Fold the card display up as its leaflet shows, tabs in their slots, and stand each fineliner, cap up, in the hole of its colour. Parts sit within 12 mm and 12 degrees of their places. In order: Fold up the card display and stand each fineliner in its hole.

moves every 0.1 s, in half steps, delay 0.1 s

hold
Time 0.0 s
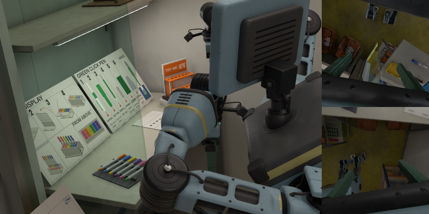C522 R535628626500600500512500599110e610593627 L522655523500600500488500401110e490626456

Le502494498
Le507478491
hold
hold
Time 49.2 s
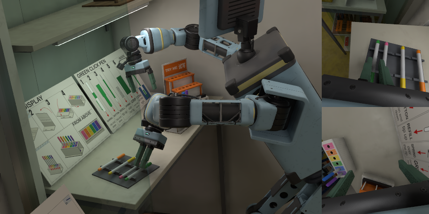C522 R465673735520597487419524554110e527625767 L461699605455571446423500564017e499631563

L500522502
L500514500
L500506500
hold
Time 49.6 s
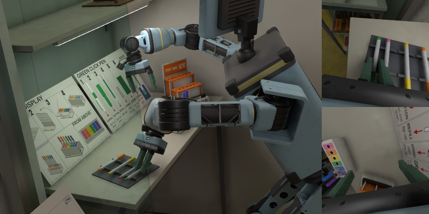C522 R465673735520597487419524554110e527625767 L461703605455571446423500564017e498634563

hold
L500500500500502500492
hold
hold
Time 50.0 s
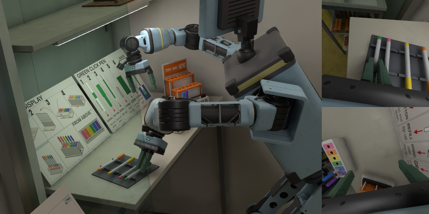C522 R465673735520597487419524554110e527625767 L461703605454571447424500565010e498634563

L500500500500500500497
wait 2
L500484500
L500470504
L509462521507498495500
L519462542517498488500e504476503
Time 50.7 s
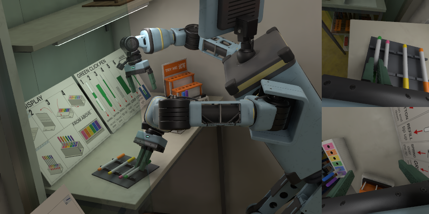C522 R465673735520597487419524554110e527625767 L461700605454571447424500565010e498632563

L532460575532500480500e503478508
L544458605545498470500e498488516
L555458630550498465500e492500529
L561456648552498463500e488502546
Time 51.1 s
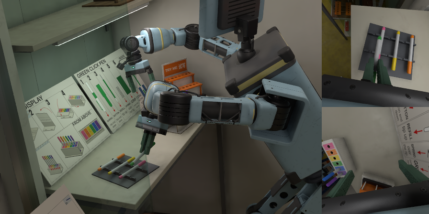C522 R465673735520597487419524554110e527625767 L468691621467587464423497563010e499628565

L566456657552496461500
L566456659552496461500
L568462659553496459500
L569462661553496459500
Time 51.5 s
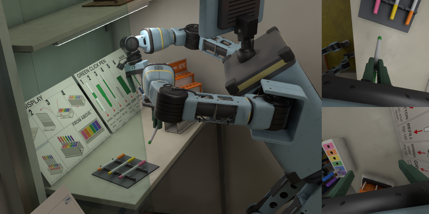C522 R465673735520597487419524554110e527625767 L482681654494600500420495560010e496630577

L567464661551496459500
L566466659551498459500
L565474645549498460500
L556482626546498462500
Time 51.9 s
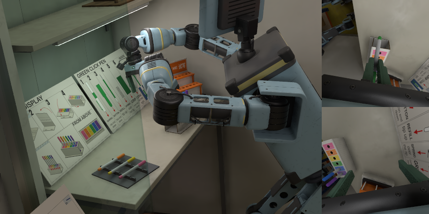C522 R465673735520597487419524554110e527625767 L496673688523590537417498556010e493639592

L540492592533498472500
L526498559520498481500
L514500529
L503502508504498498500
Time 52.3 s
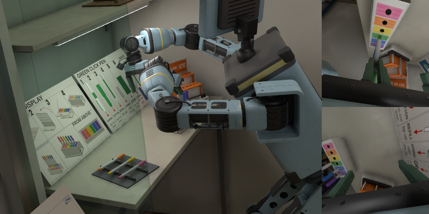C522 R465673735520597487419524554110e527625767 L506670709540572557417502555010e493650603

hold
L500502500
hold
L500508500
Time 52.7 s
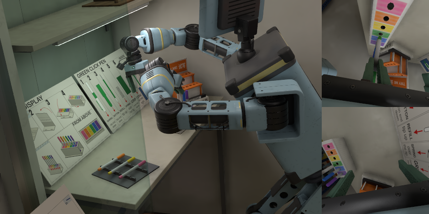C522 R465673735520597487419524554110e527625767 L506671710540570559416502555010e493650603

L500512500500500502500
L498514500
L498512500
L500514500
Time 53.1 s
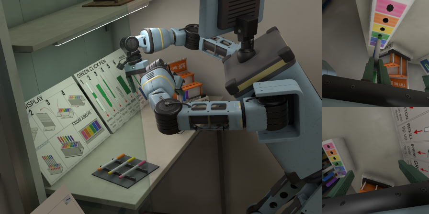C522 R465673735520597487419524554110e527625767 L506673710540571559416502555010e493651603

L500512500
L500508500
hold
hold
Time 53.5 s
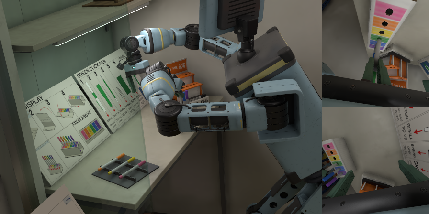C522 R465673735520597487419524554110e527625767 L506675710540571559416502555010e493653602

hold
L500520500
L500540500
L500552500
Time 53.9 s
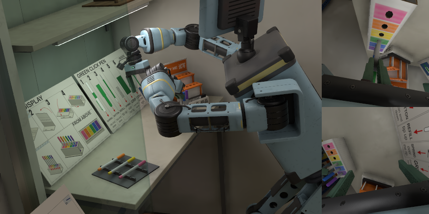C522 R465673735520597487419524554110e527625767 L506678710540571559416502555010e493654602

L498552500
L500542500
L500526500500500500507
L500512500
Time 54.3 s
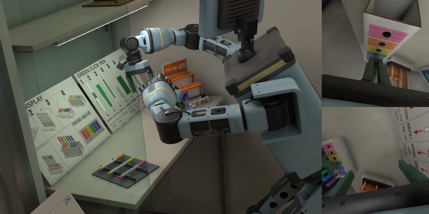C522 R465673735520597487419524554110e527625767 L506688710540571559416502555010e494659601

hold
hold
hold
hold
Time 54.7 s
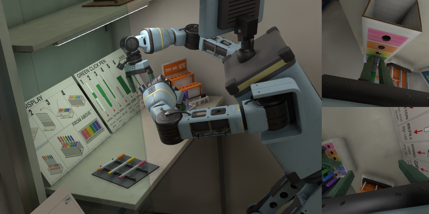C522 R465673735520597487419524554110e527625767 L506689710540571559416502555017e494660601

L498498496
L487490479
L473482459498500502500
L460482439489500509500
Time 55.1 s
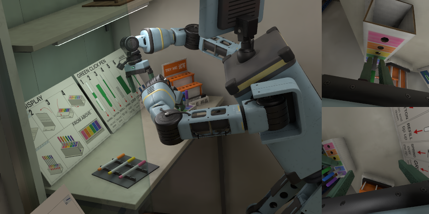C522 R465673735520597487419524554110e527625767 L504687707539571559416501555017e494660600

L450488422476502519500
L435494401462502531500
L421502381451502540500
L410506364445504545500
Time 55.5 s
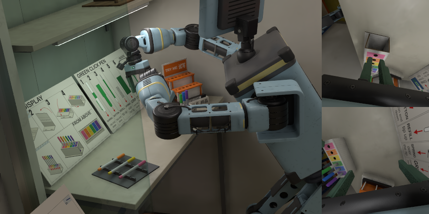C522 R465673735520597487419524554110e527625767 L492685688525587541417498555017e492650591

L405510355441504546500
L401514353441502544500
L403516355441504544500
L403518353439504544500e511456476
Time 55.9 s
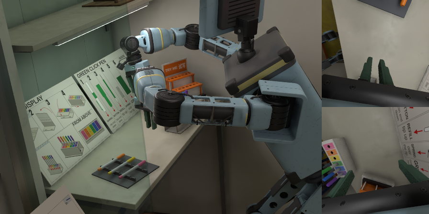C522 R465673735520597487419524554110e527625767 L471688657494600501419495559017e494636582

L403520357439502542500
L413522370441502542500
L425526386442502539500
L445522418455502530500
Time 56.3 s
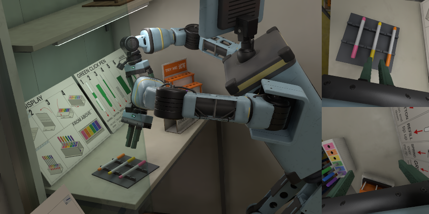C522 R465673735520597487419524554110e527625767 L452692628465584459422497562017e496629578

L468518452472502518500
L485510478487502508500
hold
hold
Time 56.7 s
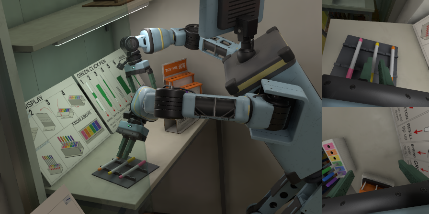C522 R465673735520597487419524554110e527625767 L445695618455571446423500564017e495631578

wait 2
L495516495
L490530487500502500500
L490534487
L495528493
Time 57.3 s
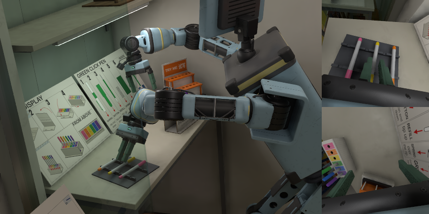C522 R465673735520597487419524554110e527625767 L444698617455571446423500564017e495632578

L500522498
L500514500
hold
hold
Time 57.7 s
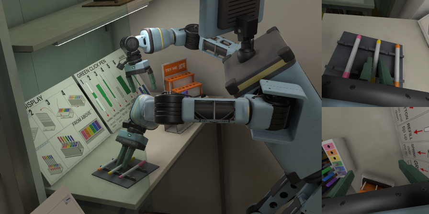C522 R465673735520597487419524554110e527625767 L444703616455571446423500564017e494635578

L500500500500502500492
hold
hold
hold
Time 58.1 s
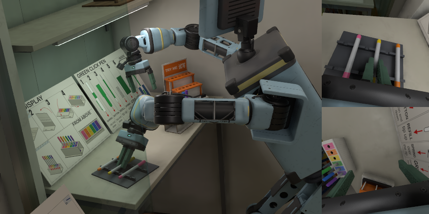C522 R465673735520597487419524554110e527625767 L444703616454571447424500565010e494635577

hold
L500500500500500500497
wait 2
L500484500
L502470504
L512462517507500495500
L523462535517498490500e506472501
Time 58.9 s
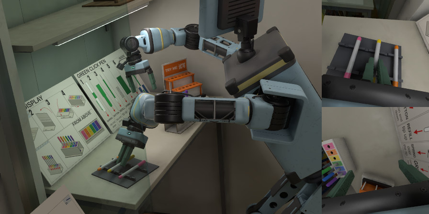C522 R465673735520597487419524554110e527625767 L444700616454571447424500565010e495633577

L540460563532498480500e506478497
L558458590545498470500e504486498
L572456610552498465500
L582454625552496463500
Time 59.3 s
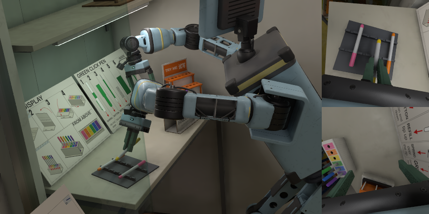C522 R465673735520597487419524554110e527625767 L452692629466587464423497564010e496629577

L587458632552496461500
L589458634554496461500
L589460634554496461500
L589460634551496459500
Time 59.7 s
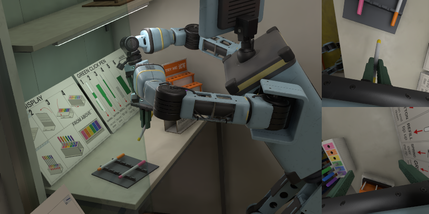C522 R465673735520597487419524554110e527625767 L471682657493600501420494559010e495631581

L590464636549498458500
L590466636551498457500
L582474625549496460500
L572482608546496462500
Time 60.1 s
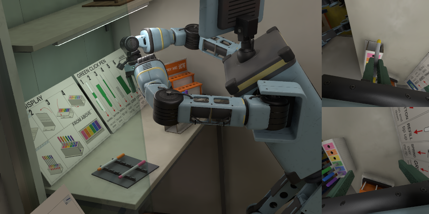C522 R465673735520597487419524554110e527625767 L490673686522590537417498556010e493639591

L552492580533498472500
L533498550520498481500
L515500524511500491500
L505502507
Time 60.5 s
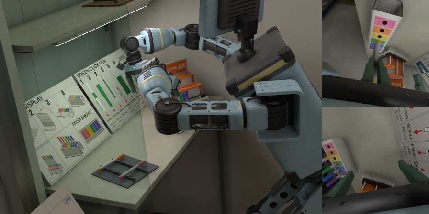C522 R465673735520597487419524554110e527625767 L502671704539572558416502554010e493649598

hold
hold
L500518504495500505500
L501532506489500507500
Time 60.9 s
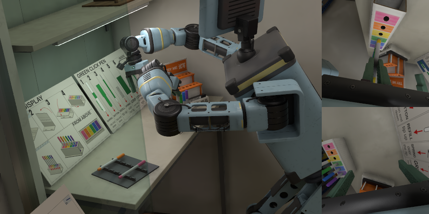C522 R465673735520597487419524554110e527625767 L503671705540570559416502554010e493651598

L501528506491500505500
L500516502
L500514500
L500514498
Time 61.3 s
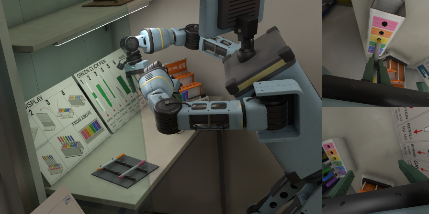C522 R465673735520597487419524554110e527625767 L503676706537575555416502554010e493650600

L500508500
hold
L500500500
hold
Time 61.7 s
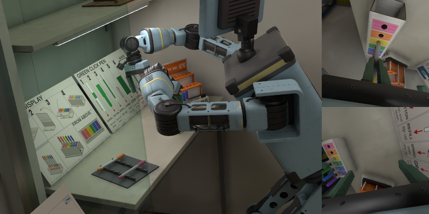C522 R465673735520597487419524554110e527625767 L503678706537575555416502554010e493651600

L500504500
L500520500
L500540500
L500550500
L500550500
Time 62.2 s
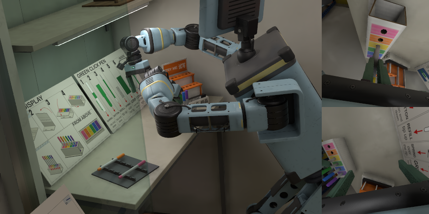C522 R465673735520597487419524554110e527625767 L503682706537575555416502555010e493654600

L498540500
L498526500500500500507
L500514500
L500516498
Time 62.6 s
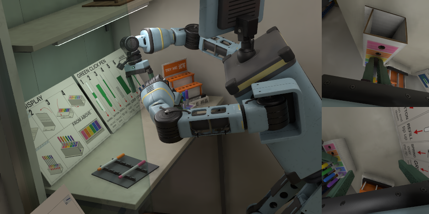C522 R465673734520597487419524554110e527625767 L503690706537574555416502555011e493658599

hold
hold
hold
L487504479
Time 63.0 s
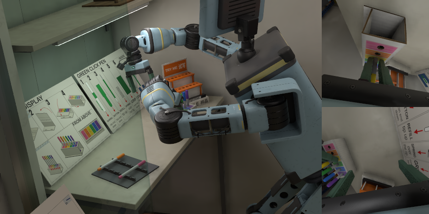C522 R465673735520597487419524554110e527625767 L503690706537574556416501554016e493658599

L470496457494500503500
L454490439487500510500
L443484429476500519500
L426490411464502531500
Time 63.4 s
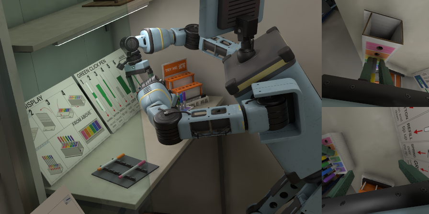C522 R465673735520597487419524554110e527625767 L497689698535578552416501554017e493656593

L408496395453504540500
L394500382447504543500
L390504377445502543500
L387508373443504543500
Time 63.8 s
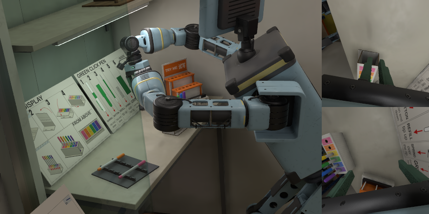C522 R465673735520597487419524554110e527625767 L478688676512596523418497557017e493641588

L387510373443504541500e509452495
L387512373443504541500
L388514375443504541500
L397518384442502539500
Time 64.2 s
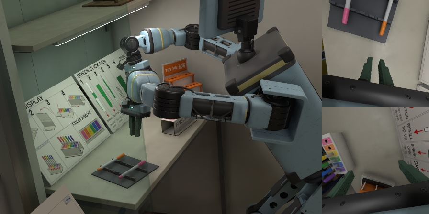C522 R465674735520597487419524554110e527625767 L454690649481597482421496561017e494631587

L413524400444502537500
L439520431457502530500
L463516460474502519500
L481508480487502510500
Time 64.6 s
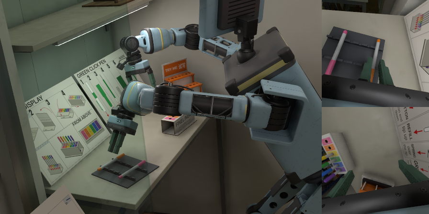C522 R465673735520597487419524554110e527625767 L435694627458576450422499563017e494632589

hold
hold
hold
hold
L505516507
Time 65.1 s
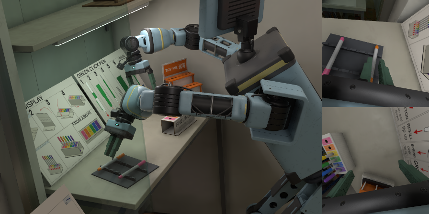C522 R465673735520597487419524554110e527625767 L433695625455571446423500564017e494633590

L510528513500502500500
L509532511
L504528503
L502524502
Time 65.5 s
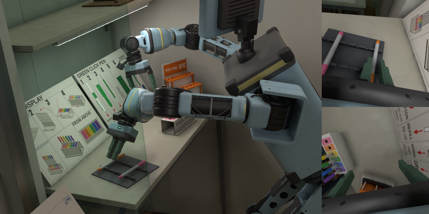C522 R465673735520597487419524554110e527625767 L435700627454571446424500565017e494635591

L500516500
L500506500
hold
L500500500500500500492
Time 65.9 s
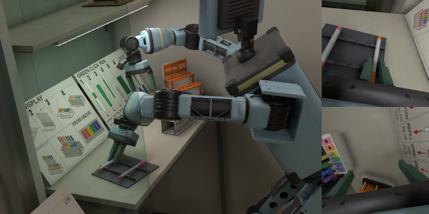C522 R465673735520597487419524554110e527625767 L435703627454571446424500564017e493637591

hold
hold
hold
L500500500500502500497
hold
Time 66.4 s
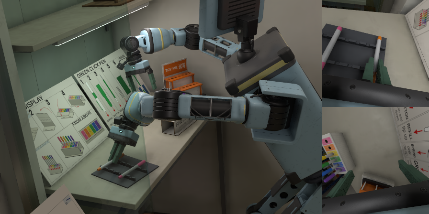C522 R465673735520597487419524554110e527625767 L435703627454571446424500564010e493637591

L500500500500500500500
hold
hold
L502480502
L507460507504500498500
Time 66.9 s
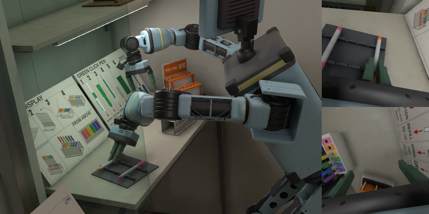C522 R465673735520597487419524554110e527625767 L435703627454571446424500565010e493637591

L526450529521500487500
L549452554539498475500e505470477
L575446587554496463500e507472477
L599444613563496456500
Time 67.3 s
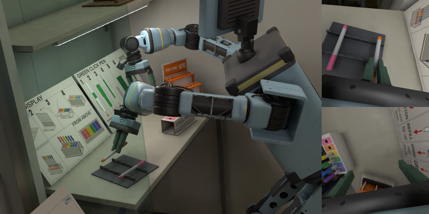C522 R465673735520597487419524554110e527625767 L440694633462582458423497564010e494631588

L613442627569496453500
L617444630568496449500
L620446634566496447500
L622450636566496447500
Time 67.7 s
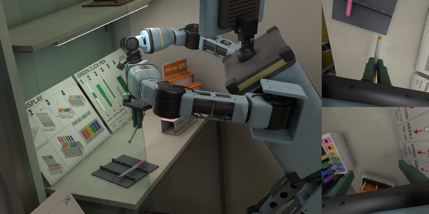C522 R465673735520597487419524554110e527625767 L463681659494600502420494559010e494631585

L620458634564496446500
L610466623562496446500
L585480596547496458500
L554490564531498472500
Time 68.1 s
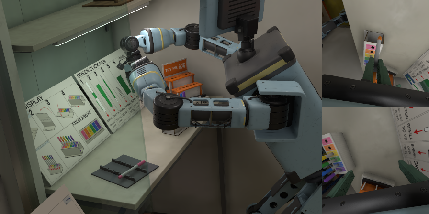C522 R465673735520597487419524554110e527625767 L489672688530583547416499555010e493643588

L528496533518500484500
L509500511
hold
hold
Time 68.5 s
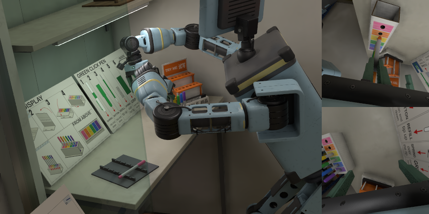C522 R465673735520597487419524554110e527625767 L496671696540570559416502554010e492650590

L502508500500500502500
L502514500
L502516500500500502500
L502514500
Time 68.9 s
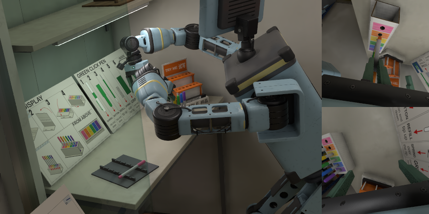C522 R465673735520597487419524554110e527625767 L496672696539571559416501554010e492651590

L500512500
L498512500
hold
L500502500
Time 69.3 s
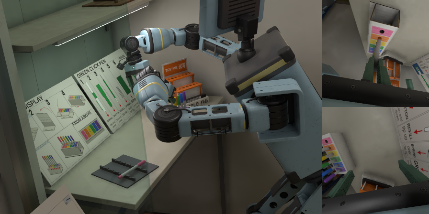C522 R465673735520597487419524554110e527625767 L496675696539571559416501554010e492652590

hold
hold
L500520500
L500542500
L500554500
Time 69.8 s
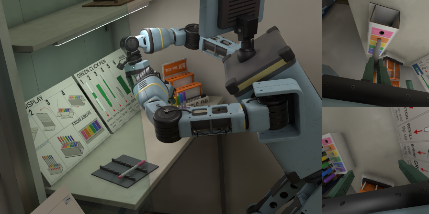C522 R465673735520597487419524554110e527625767 L496677696539571559416501554010e492653589

L500552498
L500540498
L500524500498500500507
L500512502
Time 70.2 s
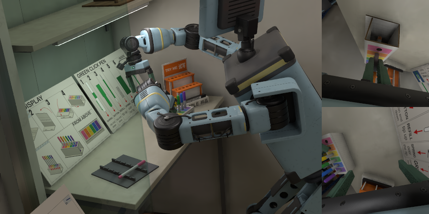C522 R465673735520597487419524554110e527625767 L496687696539571559416501554010e493659588

hold
hold
hold
hold
L485490476
